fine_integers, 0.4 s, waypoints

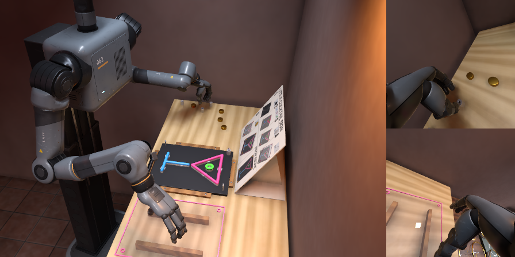R 481 -335 170, 0 1 -100, 97 -26 0, 96, tips 17 -13 122, 29 106 123, 6 107 125, -18 107 121. L 292 496 74, 0 -1 -100, -34 -94 1, 30, tips 17 -23 123, 26 -70 125, 6 -70 125, -13 -40 67. Base. Camera 798 -937 1006, -29 75 -59, 93 37 1
48109,-33485,17014,-24872,-19072,-138,9600,1691,-1280,12191,2907,10604,12347,560,10710,12458,-1798,10693,12104,29189,49570,7447,30837,-5328,48,3004,1668,-2323,12341,2560,-6986,12491,560,-6969,12452,-1307,-3987,6685,0,0,0

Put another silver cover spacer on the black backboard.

48142,-33489,16995,-24870,-19071,-133,9600,1682,-1266,12195,2905,10594,12351,560,10697,12462,-1797,10676,12109,28677,49278,1440,30905,-5022,2,3026,1655,-2293,12345,2546,-7006,12494,560,-6987,12459,-1313,-3986,6696,-3,0,2
